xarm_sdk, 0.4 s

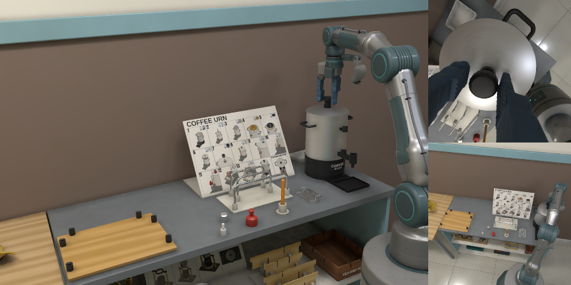R 591 -114 1128, 0 -1 -100, -92 -39 0, 44. Base. Camera -736 950 1550, 87 -37 -33, -40 -92 -4
arm.set_servo_cartesian([590.6, -114.2, 1127.8, 179.8, -0.4, -67.3])
arm.set_gripper_position(411)
base.move(0.0, 0.0, 0.0)

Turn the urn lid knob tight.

arm.set_servo_cartesian([591.4, -113.4, 1128.9, 179.9, -0.6, -67.4])
arm.set_gripper_position(33)
